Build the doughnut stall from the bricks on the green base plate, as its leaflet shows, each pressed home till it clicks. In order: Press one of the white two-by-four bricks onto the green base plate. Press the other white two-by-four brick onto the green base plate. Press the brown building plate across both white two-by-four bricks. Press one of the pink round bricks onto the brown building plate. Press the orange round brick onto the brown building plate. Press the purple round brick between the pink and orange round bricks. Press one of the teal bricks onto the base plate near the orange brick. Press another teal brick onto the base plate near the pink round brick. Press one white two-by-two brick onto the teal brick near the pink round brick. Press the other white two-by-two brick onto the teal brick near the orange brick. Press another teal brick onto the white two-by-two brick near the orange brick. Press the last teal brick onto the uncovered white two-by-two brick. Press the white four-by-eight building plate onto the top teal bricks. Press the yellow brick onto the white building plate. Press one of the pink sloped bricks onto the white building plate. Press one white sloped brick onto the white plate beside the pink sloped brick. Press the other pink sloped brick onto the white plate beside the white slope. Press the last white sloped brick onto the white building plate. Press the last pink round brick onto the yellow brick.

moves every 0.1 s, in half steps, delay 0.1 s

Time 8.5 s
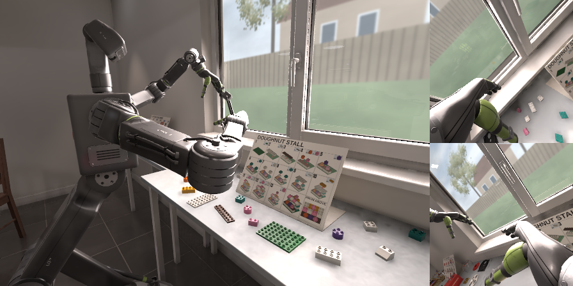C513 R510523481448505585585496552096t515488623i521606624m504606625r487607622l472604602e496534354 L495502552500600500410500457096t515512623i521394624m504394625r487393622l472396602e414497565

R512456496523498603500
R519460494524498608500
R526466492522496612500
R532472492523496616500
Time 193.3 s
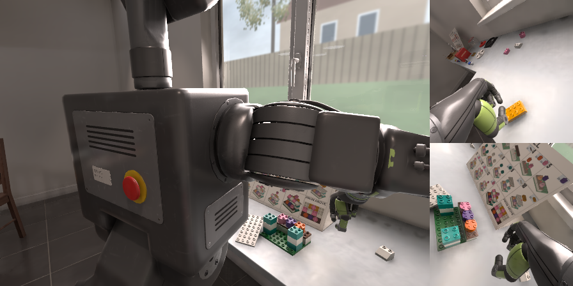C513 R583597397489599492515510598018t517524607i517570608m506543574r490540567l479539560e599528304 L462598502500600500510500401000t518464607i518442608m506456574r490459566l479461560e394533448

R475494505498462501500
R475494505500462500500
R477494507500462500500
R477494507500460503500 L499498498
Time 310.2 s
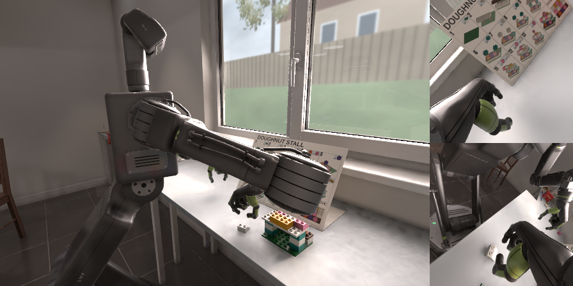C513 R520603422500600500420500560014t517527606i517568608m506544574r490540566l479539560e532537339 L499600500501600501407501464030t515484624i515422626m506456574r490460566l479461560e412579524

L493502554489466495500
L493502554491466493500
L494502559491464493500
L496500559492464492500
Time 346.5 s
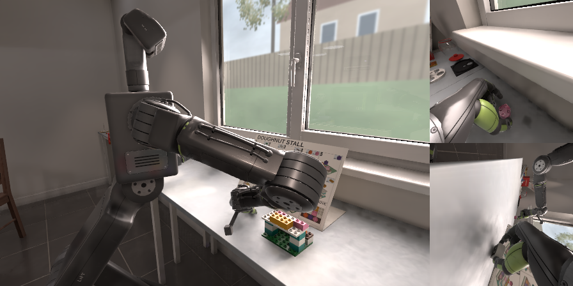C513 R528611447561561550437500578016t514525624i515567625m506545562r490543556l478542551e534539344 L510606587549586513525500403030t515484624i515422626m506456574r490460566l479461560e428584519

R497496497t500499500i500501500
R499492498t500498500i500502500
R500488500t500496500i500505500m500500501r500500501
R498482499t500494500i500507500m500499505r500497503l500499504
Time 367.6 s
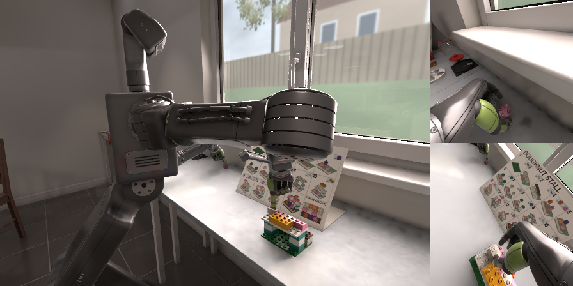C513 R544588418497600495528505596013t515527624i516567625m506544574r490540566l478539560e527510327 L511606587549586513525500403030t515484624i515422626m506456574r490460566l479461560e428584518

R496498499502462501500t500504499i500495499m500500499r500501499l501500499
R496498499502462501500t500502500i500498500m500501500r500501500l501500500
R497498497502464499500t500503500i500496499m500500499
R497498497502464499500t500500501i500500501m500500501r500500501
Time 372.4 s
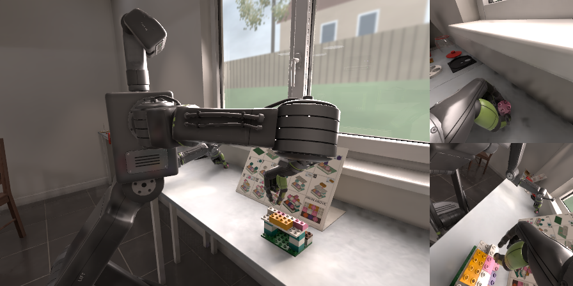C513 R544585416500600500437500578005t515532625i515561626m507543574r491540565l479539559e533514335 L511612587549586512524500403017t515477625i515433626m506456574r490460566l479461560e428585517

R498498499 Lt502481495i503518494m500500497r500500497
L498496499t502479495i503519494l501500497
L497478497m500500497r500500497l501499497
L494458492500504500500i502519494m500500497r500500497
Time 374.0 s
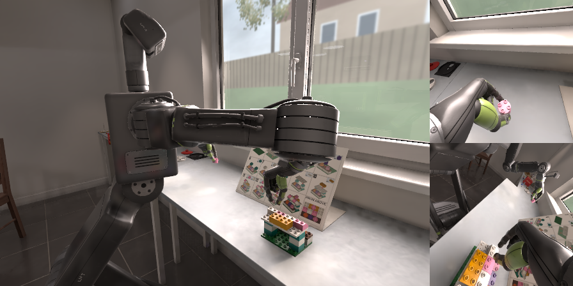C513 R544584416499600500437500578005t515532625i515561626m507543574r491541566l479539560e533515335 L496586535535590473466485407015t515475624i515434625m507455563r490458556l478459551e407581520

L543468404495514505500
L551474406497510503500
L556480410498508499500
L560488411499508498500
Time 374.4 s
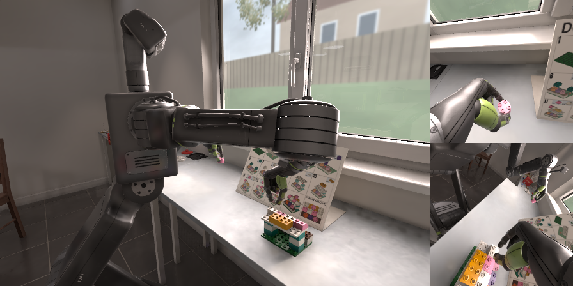C513 R544585416499600500437500578005t515532625i515561626m507543574r491541566l479539560e533515335 L505580515530590468458482411015t515475624i515434625m507455563r490458556l478459551e426583520

L558498410501508498500
L556510410503510497500e564508466
L548522410504514493500e536510467
L540534409505518491500
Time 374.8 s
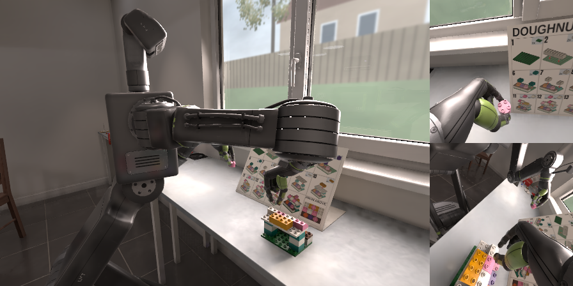C513 R544584416499600500437500578005t515532625i515561626m507543574r491541566l479539560e533515335 L517580497529590467453484413015t515475624i515434625m507455563r490458556l478459551e439585514

L529546411503522488500
L520554412504524487500
L512562418504526487500
L507566423504526487500e464512486
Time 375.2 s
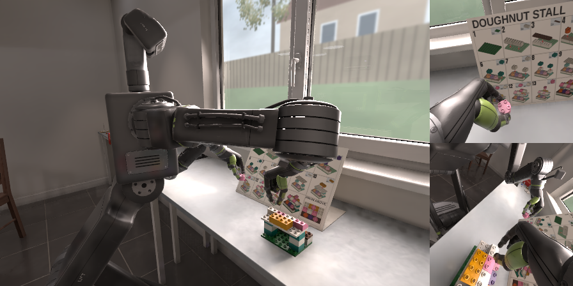C513 R544585416499600500437500578005t515532625i515561626m507543574r491541566l479539560e533515335 L524590478531589466439491421015t515475624i515434625m507455563r490458556l478459551e439588507

L501566436503522488500e464508494
L499560452501518490500
L497546472500512494500
L497534489501506496500
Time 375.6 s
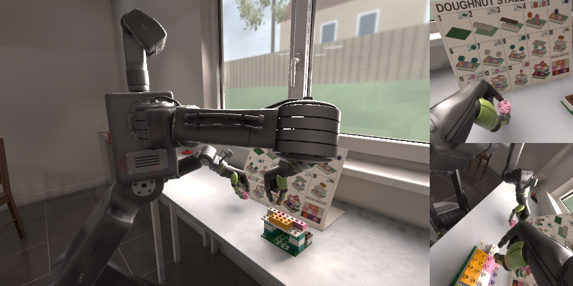C513 R544584416499600500437500578005t515532625i515561626m507543574r491541566l479539560e533515335 L526604463532587463426499432015t515475624i515434625m507455563r490458556l478459551e432590504

L497526495
L498520499
L498514501
L497510503
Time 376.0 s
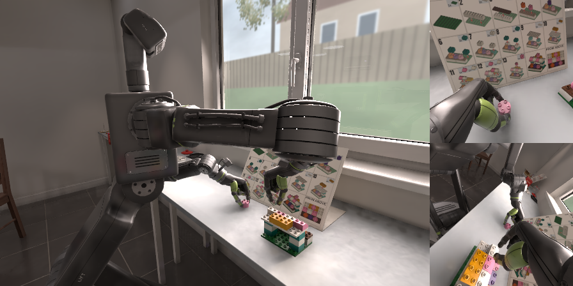C513 R544585416499600500437500578005t515532625i515561626m507543574r491541566l479539560e533515335 L526611461533587463424500435015t515475624i515434625m507455563r490458556l478459551e429591503

hold
L498500501
hold
hold
hold
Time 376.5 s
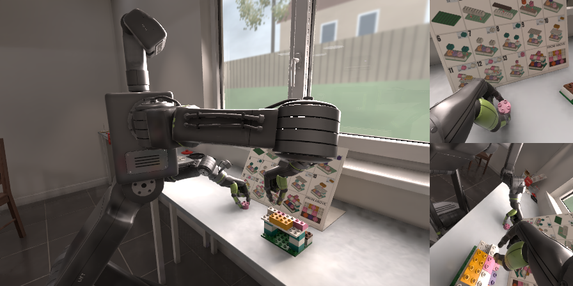C513 R544585416499600500437500578005t515532625i515561626m507543574r491541566l479539560e533515335 L526612461533587463425500434015t515475624i515434625m507455563r490458556l478459551e428591503

hold
hold
L497498503
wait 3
L498496501t501490498i502510498
Lt500501500i500501500
L498494501t500502500i500498500
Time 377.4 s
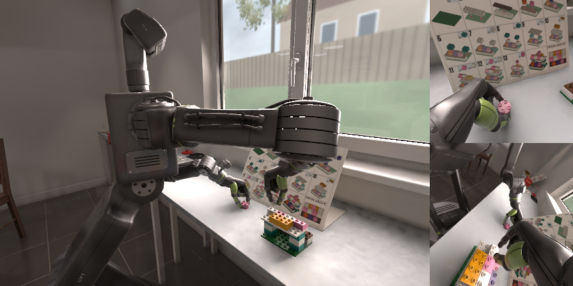C513 R544585416499600500437500578005t515532625i515561626m507543574r491541566l479539560e533515335 L526612462533587463425500434016t515475624i515434625m507455563r490458556l478459551e428591503

L498492501t500504500i500496500
L498484499t500509500i500489500m500501503r500501502l500501501
L498472499i500490500m500500506r500503503l501503503
L499456502t500504500m500500506r500501506l501502505e519496505
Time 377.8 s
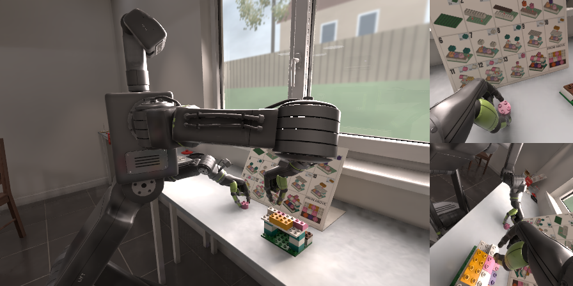C513 R544585416499600500437500578005t515532625i515561626m507543574r491541566l479539560e533515335 L526610462533587463425500434023t515480624i515429626m507455564r490458556l478459551e428591503

L499446502i500498500m500500506r500501504e525496507
L498448501m500501505r500500503e524498503
L498458499m500501504r500500502l500499503e521498498
L498470499r500500502l500500504
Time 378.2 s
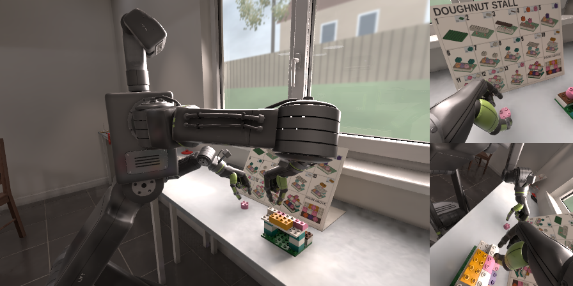C513 R544585416499600500437500578005t515532625i515561626m507543574r491541566l479539560e533515335 L526601462533587463425500434030t515484624i515422626m507456571r490460562l479461556e433590504

L498480501r500500502l500500502
Lm500500501r500500502l500500501
L498496501r500500502l501500501
hold
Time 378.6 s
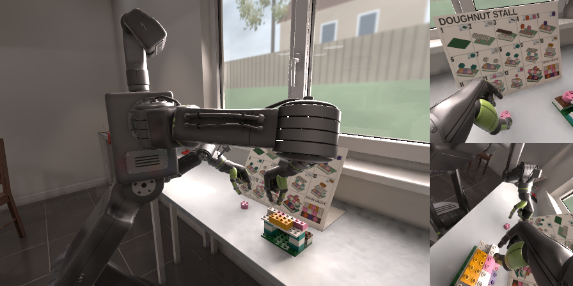C513 R544585416499600500437500578005t515532625i515561626m507543574r491541566l479539560e533514335 L526596462533587463425500434030t515484624i515422626m507457574r490460565l479461559e435590504

hold
Lt500501500i500499500m500500501
Lt500507501i502492501m499499511
Lt500517501i505482501m498486534
Lt500524500i506479500m499463547
Lt500522497i506483498m500442538
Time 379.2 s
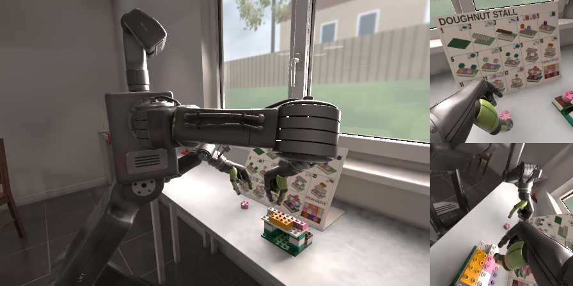C513 R544585416499600500437500578005t515532625i515561626m507543574r491541566l479539560e533514335 L526596462533587463425500434049t515495626i518410627m505452597r490460566l479461560e435590504

Lt500513497i505489497m501455518
Lm501473502
Lm501488499
hold
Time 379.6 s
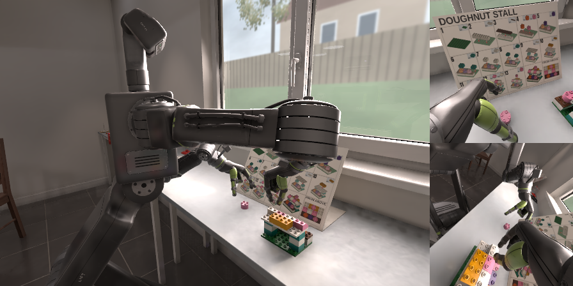C513 R544585416499600500437500578005t515532625i515561626m507543574r491541566l479539560e533514335 L526596462533587463425500434096t515512623i523399626m506401625r490460566l479461560e435590504

hold
hold
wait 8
R498494499 L498494501t500498501i500498499m500502500
R501480498500502500500 L498480501500504500500t500483502i500509500m500513501
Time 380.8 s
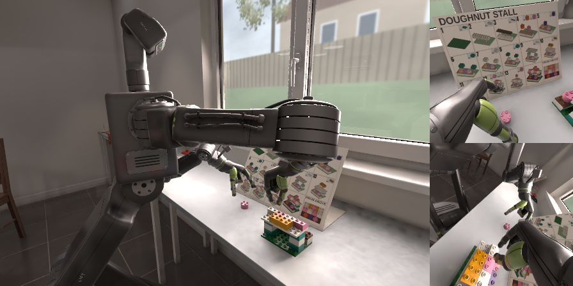C513 R544585416499600500437500578005t515532625i515561626m507543574r491541566l479539560e533514335 L526596462533587463425500434096t515512623i524399626m506394625r490460566l479461560e435590504

R506466493501504498500e493484490 L500468500501510502500m500513500
R525462478501512498500e486480482 L500470500505518504500i500507499m500512500
R546466463500520500500 L500480500509526505500t500491500i500507499m500512500e529482529
R562476451500526500500 L500490500510532507500t500490499i500509499m500512500
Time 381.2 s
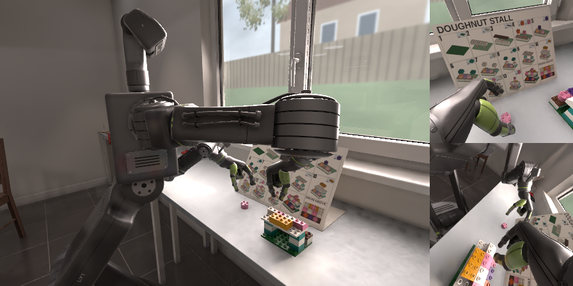C513 R549578412500600500442500582005t515532625i515561626m507543574r491541566l479539560e530511331 L526591462527589462418500442073t515496625i524408626m506408625r490460566l479461560e441588508

R569486447500528500500 L502496501510534507500t500489500i500511500m500512500
R568494442500528500500 L502506501511534505500t500491500i500511500m500505500
R568492442500528500500 L500506500512534503500t500497500i500505500m500505500
R570494443498530499500 L498506499512536503500t500498500i500504500
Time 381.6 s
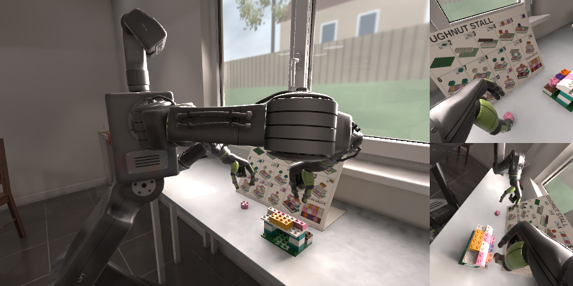C513 R562576402500600501458499591005t515532625i515561626m507543574r491541566l479539560e527511327 L526591461515592464408500462050t515485625i524420626m506420625r490460566l479461560e444584513

R567500446499528498500 L501506498512536503500
R551512458501522498500 L500506500512534501500t500491499i500505500m500505499r500499498l500500498
R533522470500516500500 L500506500512534501500t500497500i500502500m500502500r499500500l500500499
R516522486 L500506500512534501500t500501500i500499500m500500501r500500501l500501500
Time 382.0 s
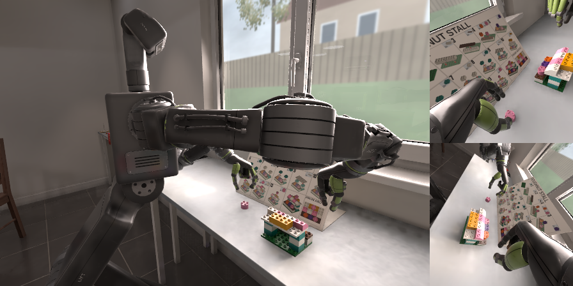C513 R576577391500600501477499597005t515532625i515561626m507543574r491541566l479539560e526513325 L526593461504596471401500487043t515482625i524424625m506424625r490460565l479461560e447580518

R505518497499502498500 L499506498513534499500t500504500i500498500m500498500l500500501
L499506498511534497500m500499500r500500501
L499506498511534497500
L499506498511534497500
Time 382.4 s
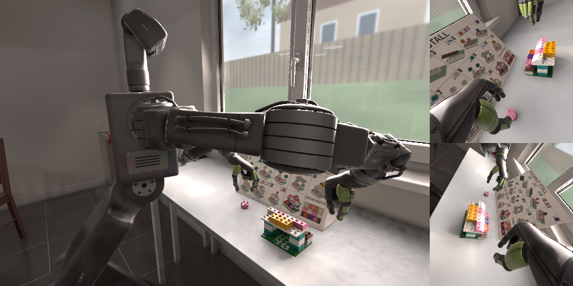C513 R579581389500600500481500598005t515532625i515561626m507543574r491541566l479539560e526515325 L526595461498598480401500513044t515482624i524424625m506424625r490460566l479461560e450576522

L499506498511534497500
L496508499512534495500
L496510499512534495500
L496514499512534495500
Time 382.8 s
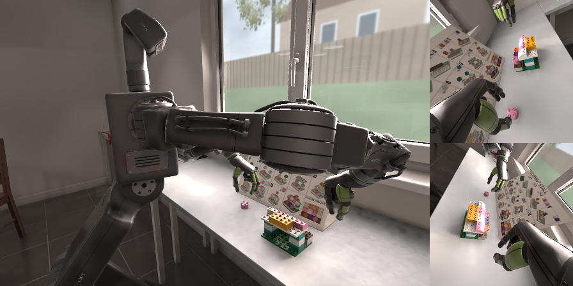C513 R579581389500600500480500598005t515532625i515561626m507543574r491541566l479539560e526515325 L526597461496600491409500541044t515483624i524424625m506424625r490460566l479461560e453572526

L498518499510532493500
L498524499508526494500
L496528499505518495500
L496524499503510497500
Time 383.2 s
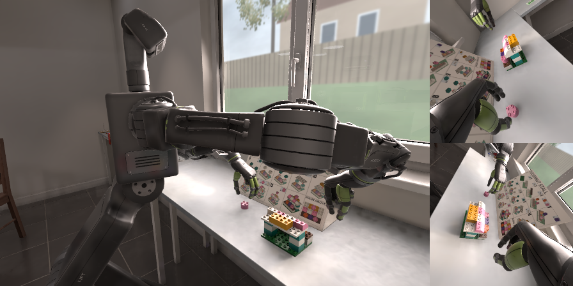C513 R579581389500600500480500598005t515532625i515561626m507543574r491541566l479539560e526515325 L526601461499600498419500559044t515483624i524424625m506424625r490460566l479461560e454570527

L498514499
L498504501
L498500501
hold
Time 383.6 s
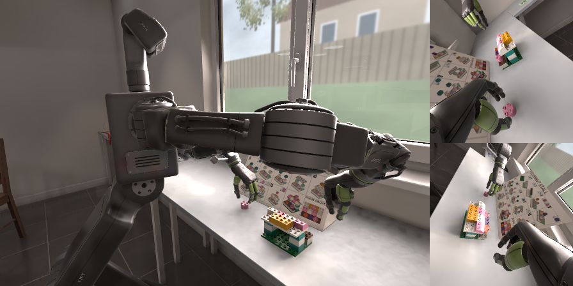C513 R579581389500600500480500598005t515532625i515561626m507543574r491541566l479539560e526515325 L526605461500600500422500562044t515483624i524424625m506424625r490460566l479461560e453571527

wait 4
R497496503
hold
hold
hold
L495508503500502500500
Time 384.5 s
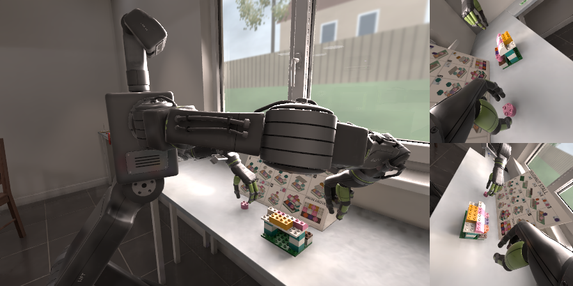C513 R579581389500600500480500598005t515532625i515561626m507543574r491541566l479539560e526515325 L526605461500600500422500562044t515483624i524424625m506424625r490460566l479461560e453571527

L495518505
L495522503500502500500
L498522501t500495500i500505500m500505500
L498516501
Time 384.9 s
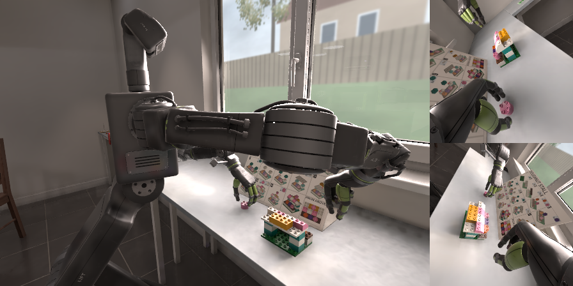C513 R579581389500600500480500598005t515532625i515561626m507543574r491541566l479539560e526515325 L525610461500600500423500564043t515482624i524425625m506425625r490460566l479461560e451572527

L498508501t500495500i500505500m500505500
Lt500496500i500505500m500505500
Lt500496500i500505500m500505500
Lt500496500i500505500m500505500
